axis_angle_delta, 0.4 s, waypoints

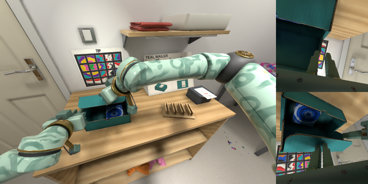R 546 24 190, 54 45 -71, -65 76 0, 6. L 556 163 130, 92 -3 -38, 3 100 -2, 16. Base. Head -15 36. Camera 216 -23 445, 78 -21 -59, -26 -97 0

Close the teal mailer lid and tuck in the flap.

right position: 0.0 0.0 -0.1; rotation: -0.28 -0.02 -0.96 0.3; gripper: 0.8
left position: 2.5 4.2 1.6; rotation: -0.02 0.99 -0.12 17.7; gripper: 4.0
base: 0.0 0.0 0.0
